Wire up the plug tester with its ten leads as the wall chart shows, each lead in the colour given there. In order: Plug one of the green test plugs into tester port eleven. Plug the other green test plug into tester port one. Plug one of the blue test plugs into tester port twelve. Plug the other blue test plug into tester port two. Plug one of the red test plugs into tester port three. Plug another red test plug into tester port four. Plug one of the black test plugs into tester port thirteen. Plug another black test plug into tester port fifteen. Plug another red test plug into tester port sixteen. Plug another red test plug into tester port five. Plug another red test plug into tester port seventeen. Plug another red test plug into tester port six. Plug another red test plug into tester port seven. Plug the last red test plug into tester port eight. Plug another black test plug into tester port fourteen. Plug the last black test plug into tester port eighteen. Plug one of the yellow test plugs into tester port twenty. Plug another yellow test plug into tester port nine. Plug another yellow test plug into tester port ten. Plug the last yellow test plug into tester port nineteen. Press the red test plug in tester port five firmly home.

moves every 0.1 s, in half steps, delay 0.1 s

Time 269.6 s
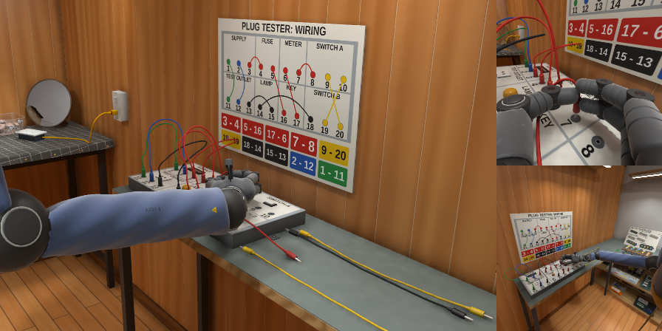C517 R495619582502510600600495498000t500488659i515504660m485511661e415582422

R496506503
R498504500
R498502498
R498502498t500503498m500495498
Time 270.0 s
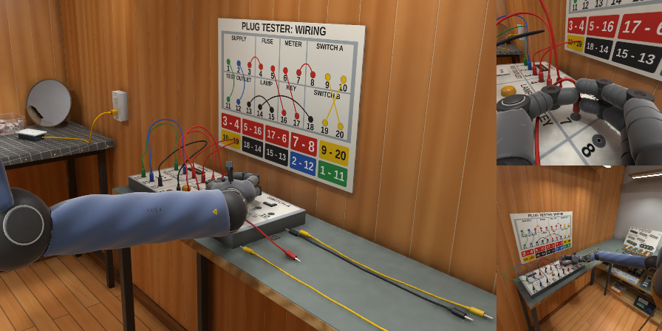C517 R495620582502510600600495498000t500488659i515504660m485511661e415582423

Rt500504498i500498499
Rt500505497i500497498m500494497
hold
Rt500507496i500496497m500492496
R496504501t500510494i500493496m500490495
R496508501t500511493m500489494
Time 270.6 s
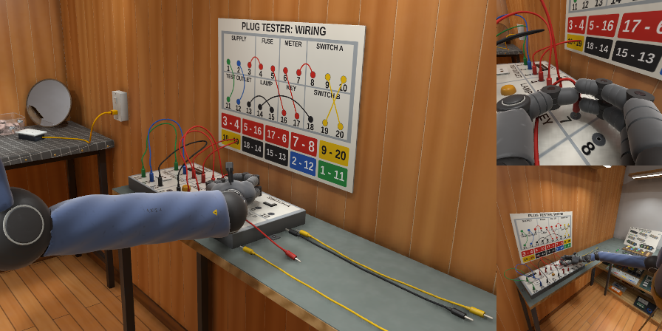C517 R495620582502510600600495498000t500488659i515503659m485511661e415582423

R498512500i500493496
R498510500t500511493
R498512500
R498516498
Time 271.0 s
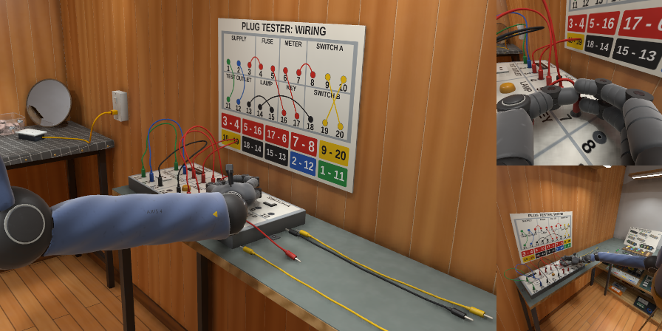C517 R495622582502509600600495498000t500488659i515503659m485511661e415582423

R498518498
R498520500
R498514500
R496512501
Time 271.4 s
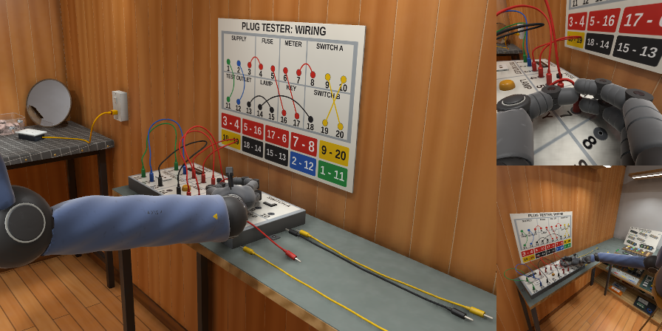C517 R495623582502509600600495499000t500488659i515502659m485511661e416582424

R496506501
R496500501
R498498500
hold
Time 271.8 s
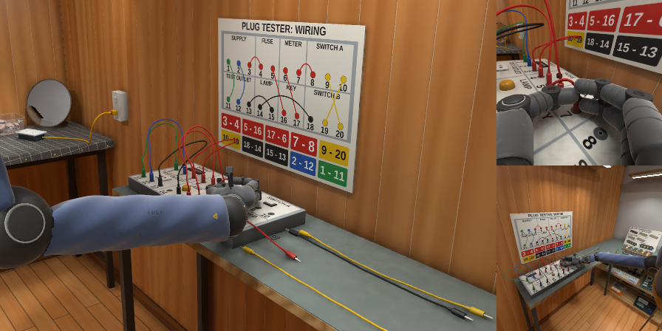C517 R495623582502510600600495498000t500488659i515502659m485511661e415582424

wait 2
Ri500493496
Rt500509494i500496497m500491495
Rt500502497i500505499m500498497
Rt500495499i500513500m500505498
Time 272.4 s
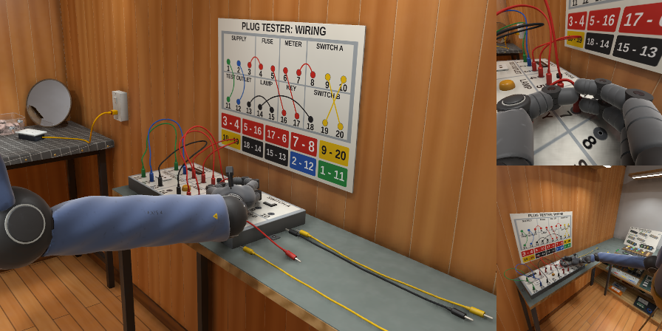C517 R495623582502510600600495498000t500488659i515503659m485511661e415582424

Rt500493500i500514501m500506499
Rt500493501m500506501
Rt500495501i500504501m500503501
Rt500496501m500501500
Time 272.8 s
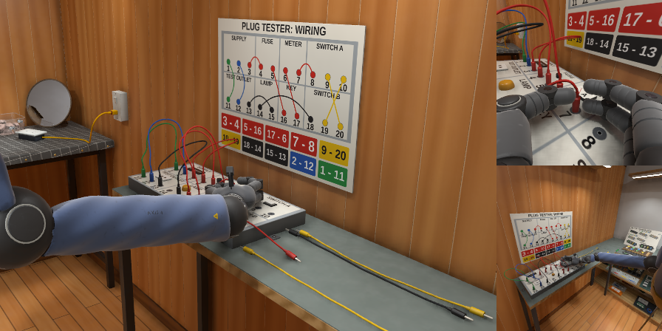C517 R495623582502510600600495498013t500481658i515517660m485517660e415582423

hold
R496496501
R495496497
R496492493t500500501
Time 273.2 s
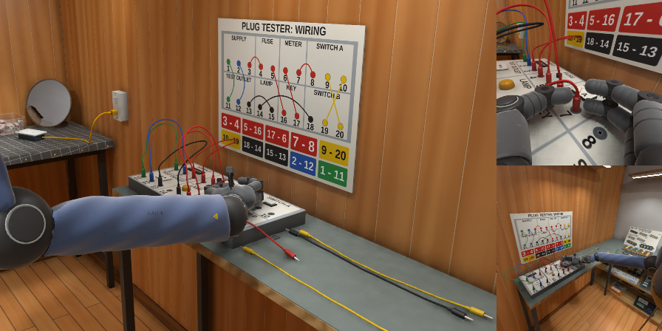C517 R495623582502510600600495498015t500480659i515517660m485517660e415582423

R497488486t500501500
R498482480
R497476474
R486466462t500501500
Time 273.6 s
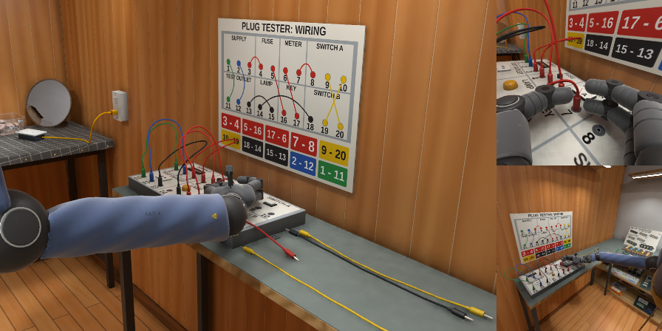C517 R495620578502510599600495498014t500480659i515517660m485517660e414583419

R473458448
R482450432494492499500
R503446422484482499500
R523450424473472497500e607428435
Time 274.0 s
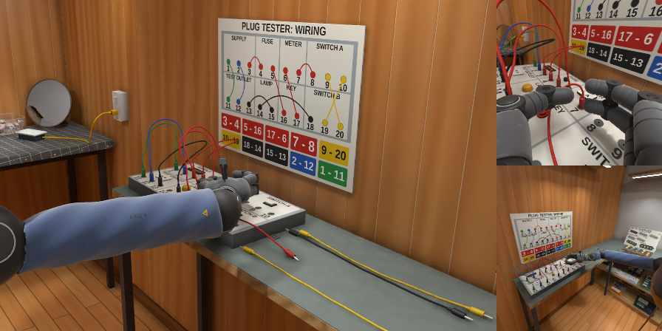C517 R492612567499513599600494501013t500481659i515517660m485517660e415580405

R535458432464468495500
R545464438458466494500
R543468442455468491500
R542472447454470487500
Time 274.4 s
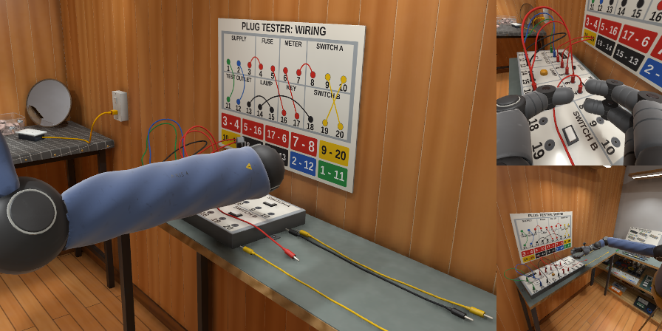C517 R499605552480538590597494523013t500481659i515517660m485517660e440562398

R539478449454472485500
R537484450454476483500
R537490452451478479500
R536494454451480477500e584400534
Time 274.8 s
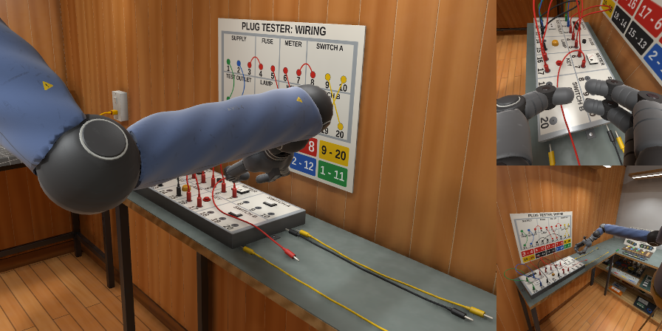C517 R507603540473566570591494542013t500481659i515517660m485517660e459544401

R534498456452480475500e584390530
R530504457454482473500e577388527
R530508457454486473500e568392531
R528512458455488470500e559402537
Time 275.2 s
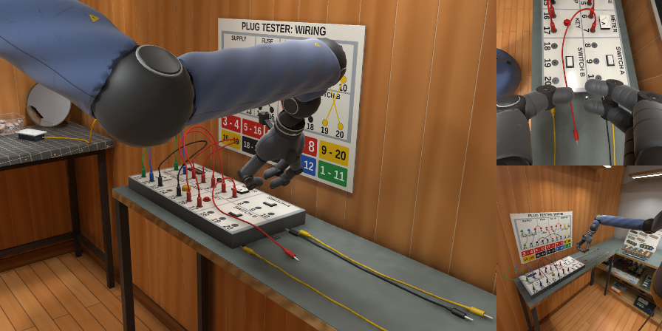C517 R514604530480589541583493555013t500481659i515517660m485517660e474522405

R527516460455490468500e549410541
R525518460457490468500e545416550
R525520460457492468500e538420558
R525528460463494471500e530434557
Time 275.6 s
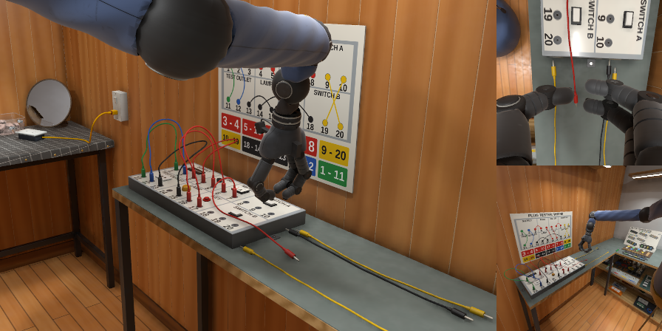C517 R522609519501600508577494563013t500481659i515517660m485517660e483504413

R523534465471496475500e523444553
R517540472480498484500e517458544
R507538486e506488529
R499526496e499506516
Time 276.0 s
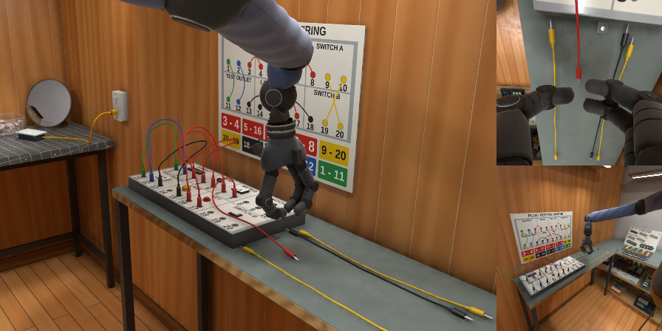C517 R527617513513599494575494566013t500481659i515517660m485517660e486496421

hold
hold
hold
R496506503502498502500
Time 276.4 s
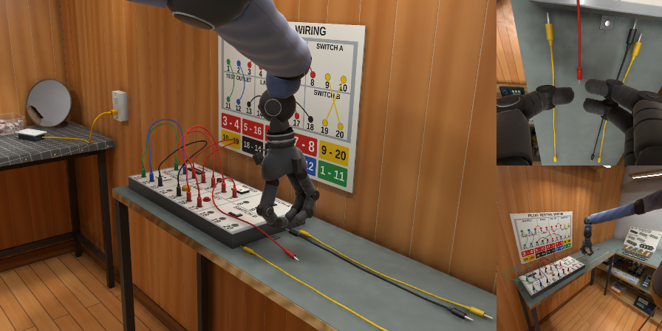C517 R527619513514599494575494566013t500481659i515517660m485517660e486496421

R497516505505496505500
R495528505510494508500
R496536509515492511500
R493548507517490515500
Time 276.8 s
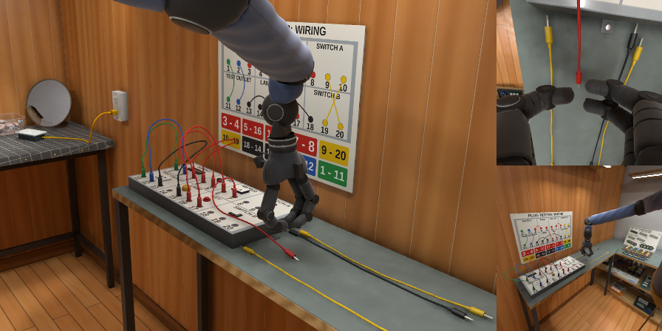C517 R526624514509600499573494568013t500481659i515517660m485517660e485500419

R494550509517490515500
R491550508515492513500
R493544507510494508500
R495536505507498503500
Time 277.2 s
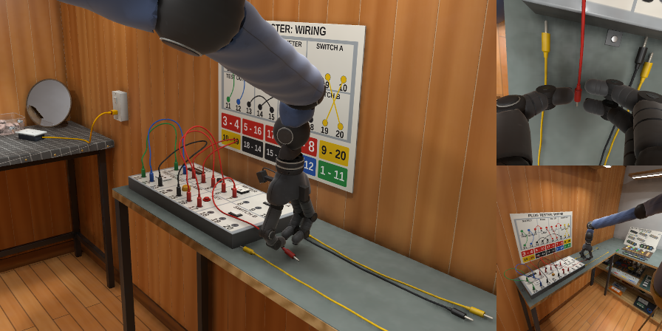C517 R525635516498600509569495572013t500481659i515517660m485517660e483506419

R496526503
R498512498
R498502498500500500500
hold
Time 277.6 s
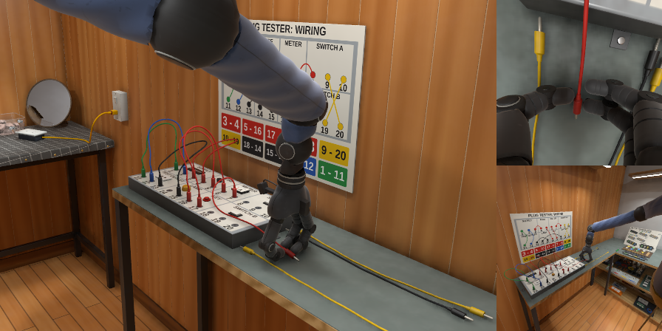C517 R525640517498599511569494572012t500482658i515517660m485517660e482508419

hold
R496490499e503494504
R494482499m500501501e504490501
R496484501
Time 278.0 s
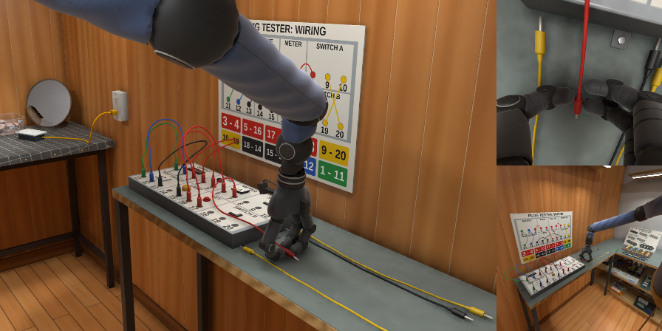C517 R525639516497599511569494572013t500482659i515517660m485517660e482507419

hold
hold
hold
Rt500504500i500496500m500495500
Rt500505500i500495500
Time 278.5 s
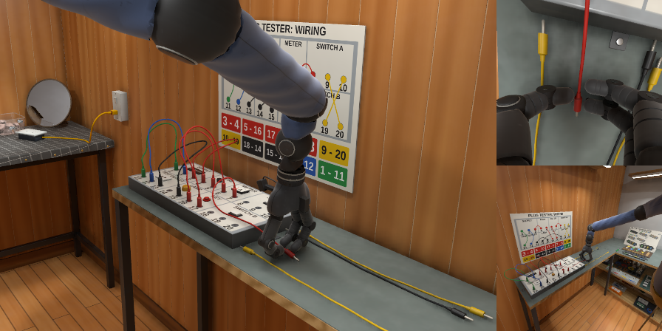C517 R525638516497599511569494572011t500482659i515516660m485516660e482507418

Rt500505500i500495500m500495500
Rt500504500i500495500m500494500
Rt500498500i500495500m500500499
Ri500495499m500501499
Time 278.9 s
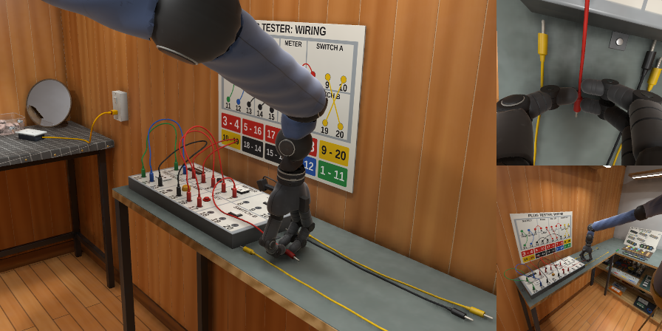C517 R525638516497599511569494572003t500485659i515509661m485512660e482507418

Ri500494499
Ri500495500
R496496501t500501499i500500499
Rt500504498i500500499m500498499
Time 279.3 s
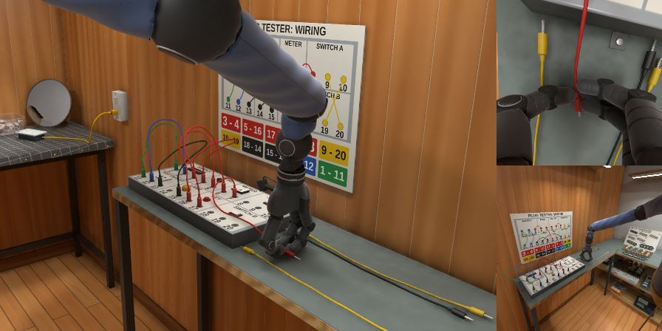C517 R525638516497599511569494572003t500484659i515506660m485513660e482507418

Rt500505498i500499498m500497499
Ri500498499
R498496500
R498488500
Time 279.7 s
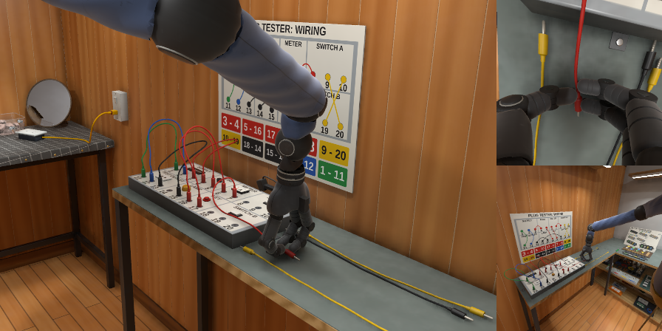C517 R525638516497599511569494572001t500486658i515507660m485513660e482507418

R498478500m500497499
R498462500
R496452501
R496452501
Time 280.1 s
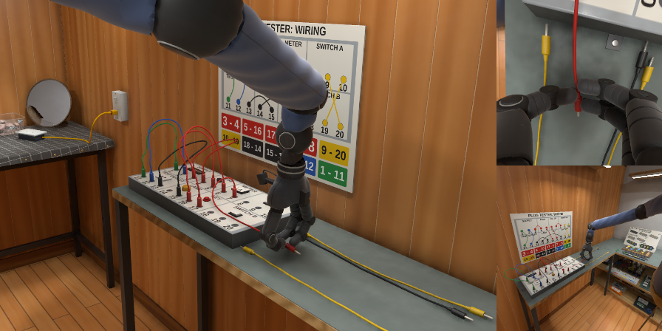C517 R525631516498599511569494572001t500486658i515507660m485513660e483504416

R496462501
R498476502
hold
hold
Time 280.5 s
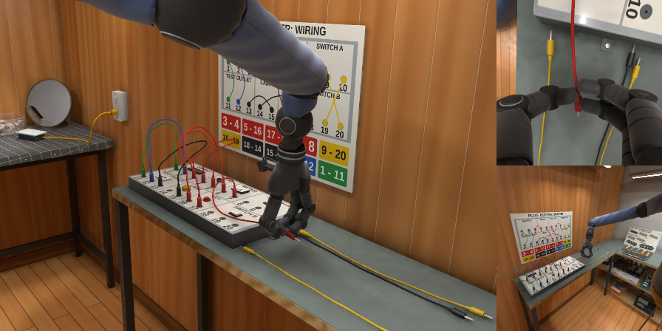C517 R525626517498599511569494572001t500486658i515507660m485513660e484502415

R493476506t500504498i500497498m500496498
R487452509500502502500t500506497i500495498m500495498e505482497
R482432514511512512500e504480479
R477426517521524524500e498490460
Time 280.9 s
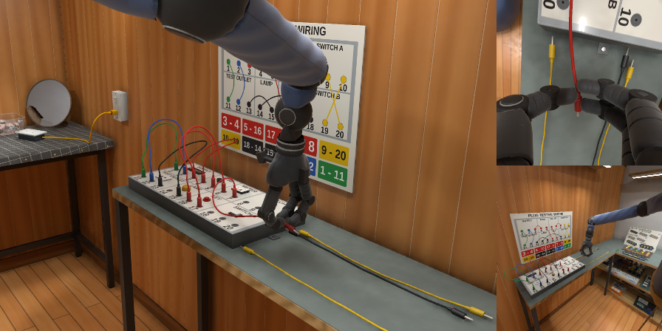C517 R523618518495599514572494569000t500486658i515506660m485513660e485499412

R473428520531532531500t500506497m500494498
R466436523535536532500
R460448526539538531500i500495497m500494497
R455458529540538527500t500507496
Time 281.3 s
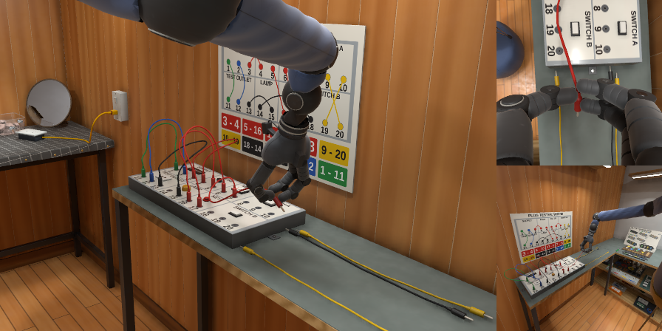C517 R515604525481588543589497545000t500486659i515505660m485512660e481502397

R451468530544536524500
R450474535545536520500
R452482534544536518500e441556412
R450490537546536513500e441554422
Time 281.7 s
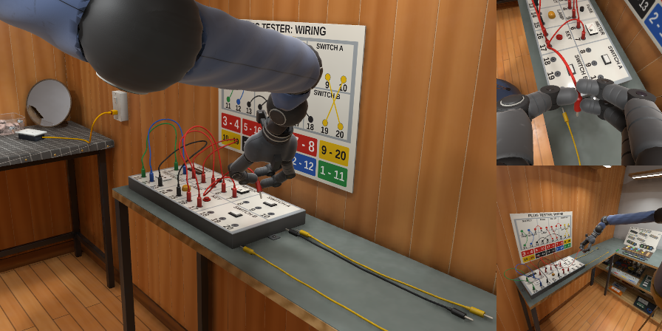C517 R507600532484572567597500523000t500487659i515505660m485512660e471512379

R453498538545534509500e435564431
R453508538544534507500e428578447
R459518539544534505500e425588462
R465528540543534501500
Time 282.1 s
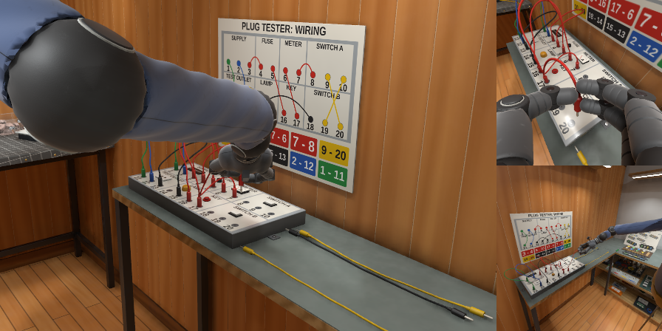C517 R498601540499549587600502500000t500487659i515505660m485512660e458526368

R471542540543536500500
R485556538544538497500
R499562547538534496500
R511558567525524495500e448598578
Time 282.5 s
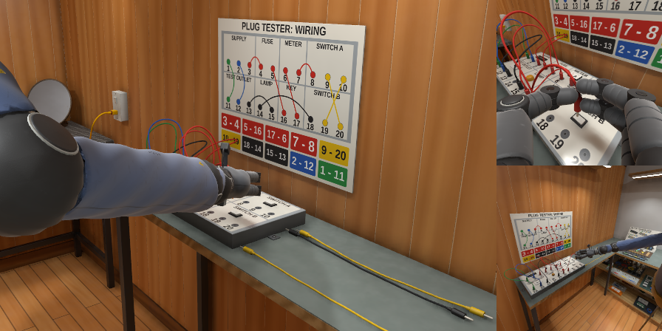C517 R496611549520524595597505478000t500487659i515505660m485512660e442549372

R522540587513514495500e478570594
R523524593506508499500e497548596
R521510582e506530580
R514502560e508516560
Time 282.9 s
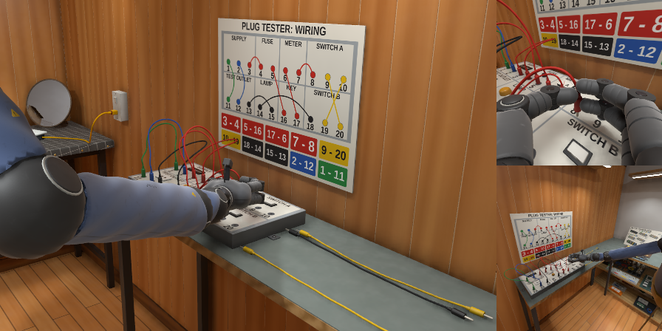C517 R502617569526517595596506473000t500487659i515505660m485512660e440559390

R507500535500502498500e506508538
R501496516
Rt500505497i500497498m500496498
Rt500503498i500498499m500497499
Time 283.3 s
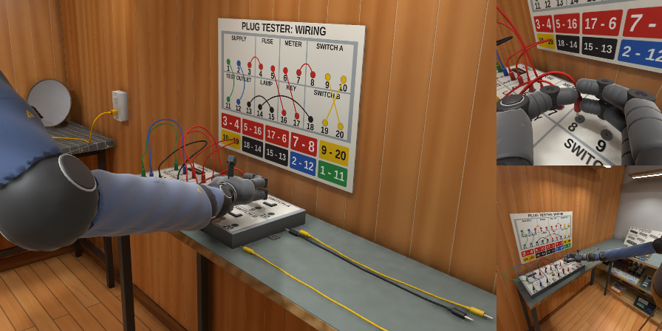C517 R502617572527517595596505472000t500487659i515505660m485512660e441560395

hold
R498500500
R498502500499500496500
R498502498499502494500
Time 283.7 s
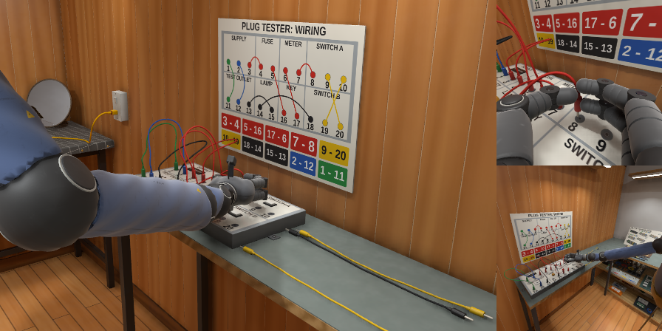C517 R502617572527517595596504472000t500486659i515505660m485512660e441560395

R498502498499502494500
R498502500
R501504504500500498500
R499504506
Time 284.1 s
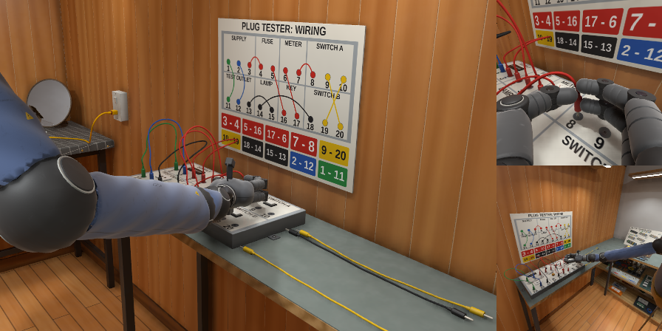C517 R503619572528517595596501471000t500486659i515505660m485512660e440561396

R500504508
R499504506
R498506502
R498506498
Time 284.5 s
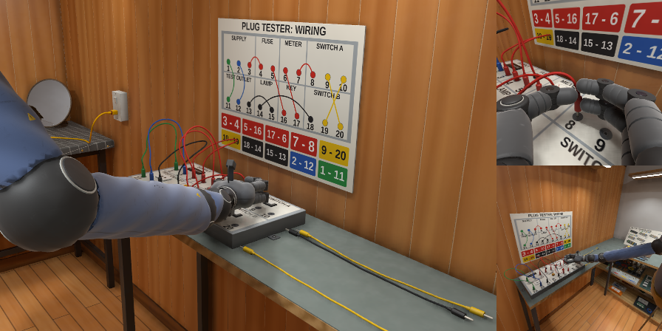C517 R503620573528517595596501472000t500486659i515505660m485512660e440562397

R496504499
R496502501
hold
R498500500t500504498m500496498
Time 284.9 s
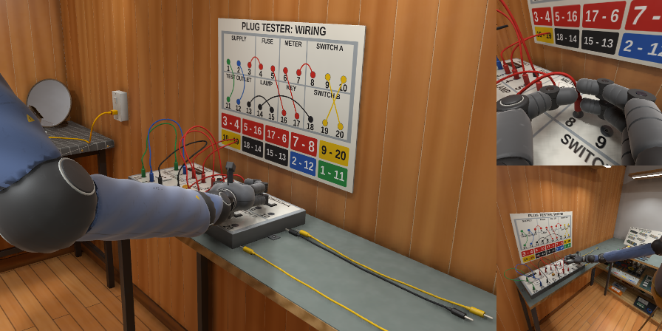C517 R503621573528517595596501472000t500486659i515505660m485512661e439562398

hold
Rt500505497i500497498
R498502500t500508496i500495497m500493497
R498506500t500511494i500492495m500491495
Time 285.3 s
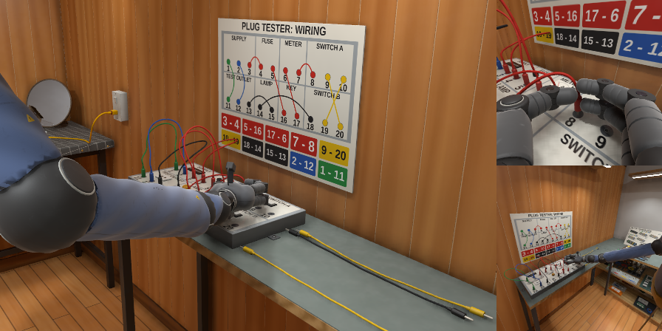C517 R503621573528517595596501472000t500487659i515505660m485512661e439562398

R496508499t500511493m500490495
R496512499t500511493i500492495
R498510500
R498512498
